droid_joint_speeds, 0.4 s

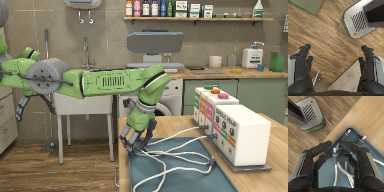R joints 72 4 69 23 70 -143 9, 264 -584 29, 12 32 -94, 93 -36 0, 19, tips 19 -18 147, 18 17 146, -18 17 146, -18 -19 146. L joints -40 -8 45 80 109 160 118, 385 -57 35, 0 0 -100, -86 51 0, 126, tips 18 74 147, 18 -74 147, -18 -74 147, -18 74 147. Torso joints 752. Base. Camera -430 -879 400, 91 34 -26, 35 -94 1

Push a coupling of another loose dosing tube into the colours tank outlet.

[0.00, 0.00, 0.01, 0.00, 0.00, 0.00, 0.00, 0.74, 0.000, -0.003, 0.000, 0.000, 0.000, 0.000, 0.000, 0.000, 0.000, 0.000, 0.000, 0.000, 0.00, 0.00, 0.00, 0.00, 0.00, 0.00, 0.00, 0.00, 0.000, 0.000, 0.000, 0.000, 0.000, 0.000, 0.000, 0.000, 0.000, 0.000, 0.000, 0.000, 0.000, 0.000, 0.000, 0.000]
